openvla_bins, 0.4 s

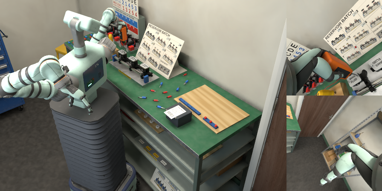R -254 51 1240, 5 80 60, 88 25 -40, 81, tips 13 -10 103, 18 89 104, 3 90 105. L -152 -465 2297, 4 79 61, -72 45 -53, 36, tips 14 -15 104, 22 -63 105, 6 -62 106. Base. Camera 1284, -4 -80 -60

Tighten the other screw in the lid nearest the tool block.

128 127 128 128 128 128 255 128 128 128 128 128 128 128 128 128 128 123 125 127 122 124 65 128 128 128 128 127 128 128 129 127 128 128 128
